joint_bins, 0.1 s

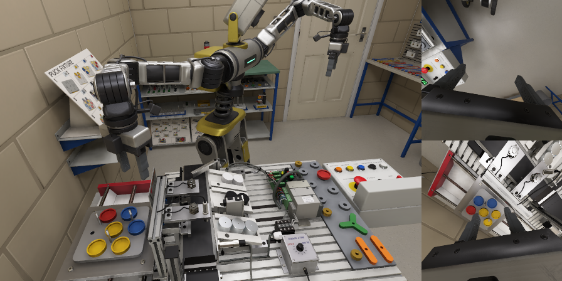R joints 74 127 -69 85 -81 99 -130, 105 -666 1119, 0 0 -100, 100 3 0, 54. L joints -32 133 43 109 -56 81 -136, 396 244 1161, 0 0 -100, 0 100 0, 110. Torso joints 477. Base. Camera 520 -954 1485, -47 71 -53, 85 53 -4

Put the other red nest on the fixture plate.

125 123 133 139 130 128 144 125 128 128 128 128 128 128 128 255 128 128 128 128
